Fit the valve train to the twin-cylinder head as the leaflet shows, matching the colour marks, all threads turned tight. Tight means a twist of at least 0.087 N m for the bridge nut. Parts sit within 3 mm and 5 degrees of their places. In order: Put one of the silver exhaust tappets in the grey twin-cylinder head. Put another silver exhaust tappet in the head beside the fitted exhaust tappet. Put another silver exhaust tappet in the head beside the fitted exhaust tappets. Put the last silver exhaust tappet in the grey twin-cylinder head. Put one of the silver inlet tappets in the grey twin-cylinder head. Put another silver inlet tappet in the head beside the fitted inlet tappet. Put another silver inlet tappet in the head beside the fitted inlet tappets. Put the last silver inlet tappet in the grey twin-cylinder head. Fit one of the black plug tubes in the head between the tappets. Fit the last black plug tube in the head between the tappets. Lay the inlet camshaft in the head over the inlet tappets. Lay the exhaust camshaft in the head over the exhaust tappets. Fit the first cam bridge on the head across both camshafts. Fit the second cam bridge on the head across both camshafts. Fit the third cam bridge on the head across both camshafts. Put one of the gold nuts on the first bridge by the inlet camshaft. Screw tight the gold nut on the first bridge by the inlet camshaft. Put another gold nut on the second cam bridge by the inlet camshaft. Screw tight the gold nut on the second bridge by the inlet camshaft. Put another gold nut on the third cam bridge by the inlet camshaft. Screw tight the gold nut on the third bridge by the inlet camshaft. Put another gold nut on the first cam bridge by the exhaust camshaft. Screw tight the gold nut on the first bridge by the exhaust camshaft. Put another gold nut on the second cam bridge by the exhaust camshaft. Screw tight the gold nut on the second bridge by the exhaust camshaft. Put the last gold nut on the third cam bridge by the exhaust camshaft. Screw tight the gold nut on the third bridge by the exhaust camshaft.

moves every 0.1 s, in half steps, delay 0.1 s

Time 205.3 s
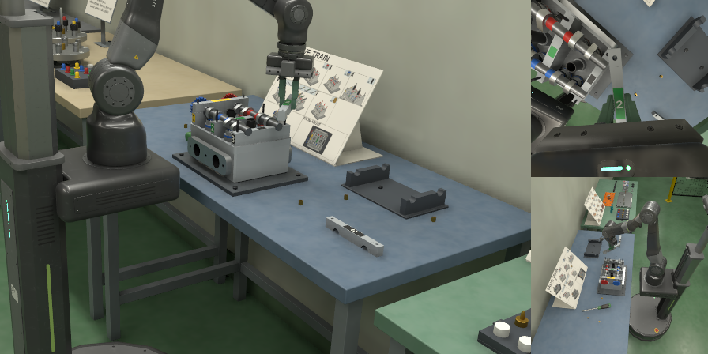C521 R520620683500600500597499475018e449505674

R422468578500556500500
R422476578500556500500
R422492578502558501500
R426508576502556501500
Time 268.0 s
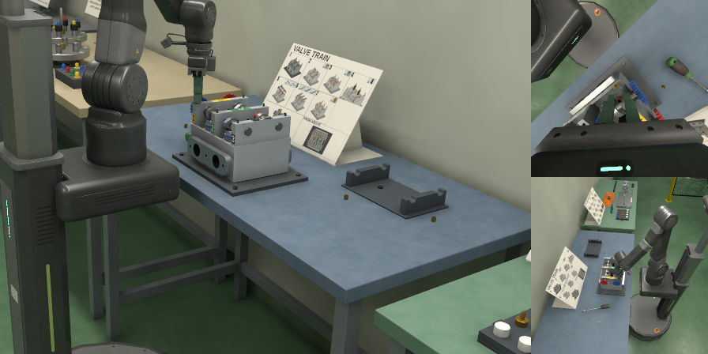C521 R463631721500600500490500600017e424501677

R498498499502392501490
R500500500500408500500
R500500500500428500500
R500500500500460500500
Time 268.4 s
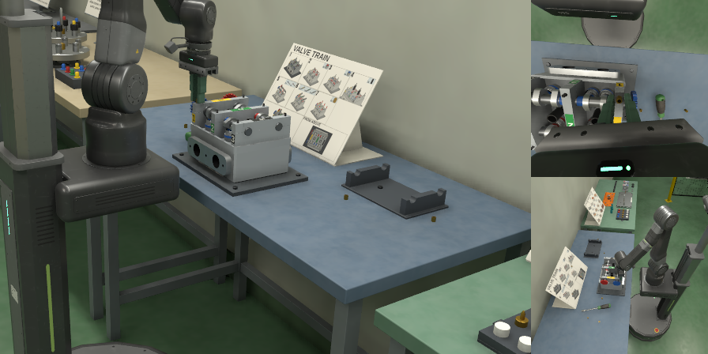C521 R463631721500600500426500567017e424501676

R501500498500486500500
hold
hold
R500500500500502500497
hold
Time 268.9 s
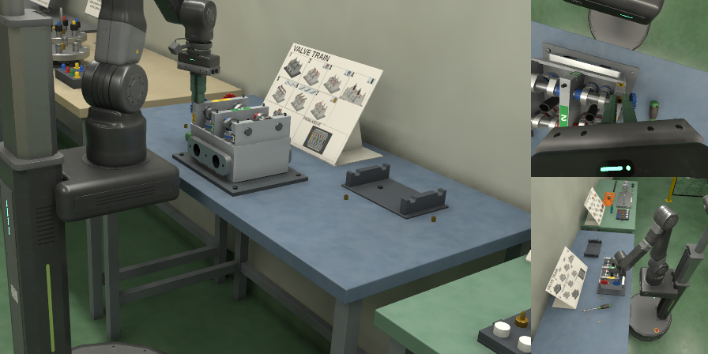C521 R463631721500600500418500558009e424501676

hold
R500500500500546500500
R500500500500594500500
R500500500500612500500
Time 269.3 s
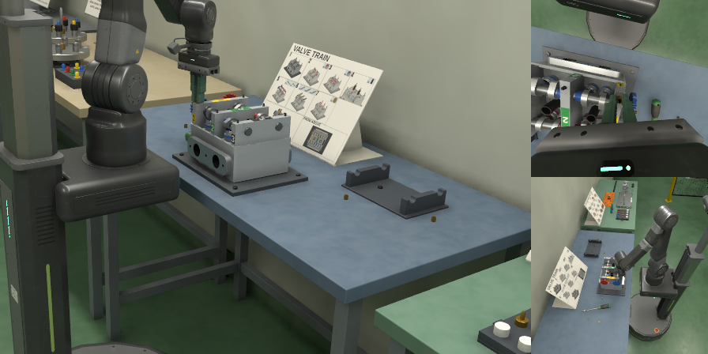C521 R463631721500600500427500568009e424501676

R500500500500612500500
R500500500500614500500
R500500500500614500500
R500500500500612500500
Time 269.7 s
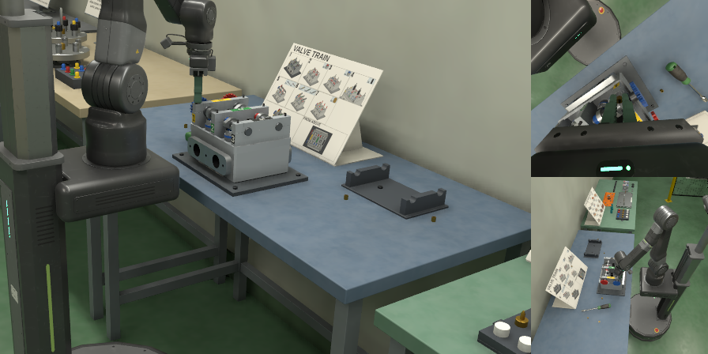C521 R463631721500600500503500600009e424501676

R500500500500612500500
R500500500500614500500
R498500499500614500500
R498500499500614500500
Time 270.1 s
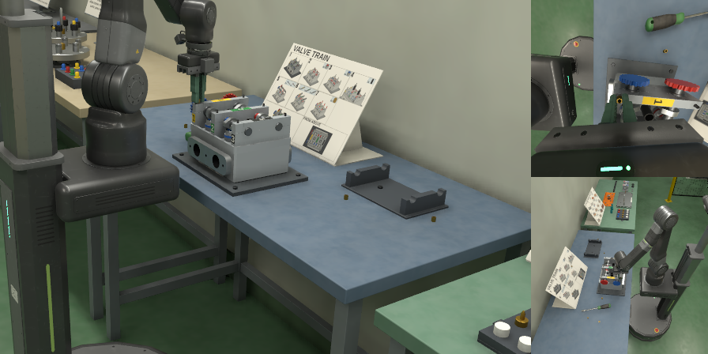C521 R463631721500600500577500564009e424501677

R498500499500614500500
R498500499500614500500
R498500499500612500500
R498500499500612500500
